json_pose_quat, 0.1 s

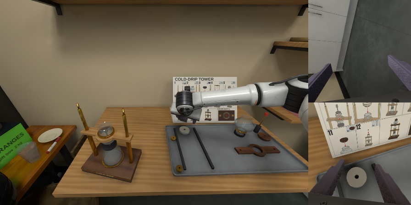R 551 -416 976, 41 -49 -77, -77 -64 0, 70. L -319 -28 602, -19 -84 -50, -20 54 -82, 128. Base. Head -24 30. Camera 152 -37 1382, 79 -36 -50, -41 -91 0
{"right": {"position": [0.551, -0.416, 0.976], "rotation": [0.141, 0.852, -0.399, 0.307], "gripper": 0.070}, "left": {"position": [-0.319, -0.028, 0.602], "rotation": [0.135, 0.042, -0.866, 0.479], "gripper": 0.128}, "base": [0.000, 0.000, 0.000], "head": [-0.425, 0.520]}

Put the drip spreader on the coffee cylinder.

{"right": {"position": [0.551, -0.414, 0.975], "rotation": [0.141, 0.853, -0.398, 0.306]}, "head": [-0.423, 0.521]}
